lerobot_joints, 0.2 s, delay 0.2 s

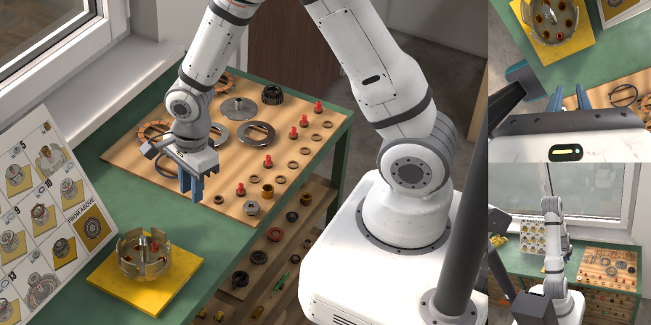R joints -11 29 129 1 21 -62, 451 78 119, 0 1 -100, 95 -31 0, 25. Torso joints 532. Base. Camera -192 1011 1192, 37 -65 -66, -86 -51 2
{"j1.pos": -11.0, "j2.pos": 29.3, "j3.pos": 129.3, "j4.pos": 1.3, "j5.pos": 21.3, "j6.pos": -61.9, "grip.pos": 23, "t1.pos": 532.5, "forward.pos": 0.0, "left.pos": 0.0, "turn_left.pos": 0.0}

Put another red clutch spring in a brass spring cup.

{"j1.pos": 2.9, "j2.pos": 29.3, "j3.pos": 133.6, "j4.pos": 0.1, "j5.pos": 17.4, "j6.pos": -57.1, "grip.pos": 23, "t1.pos": 532.5, "forward.pos": 0.0, "left.pos": 0.0, "turn_left.pos": 0.0}
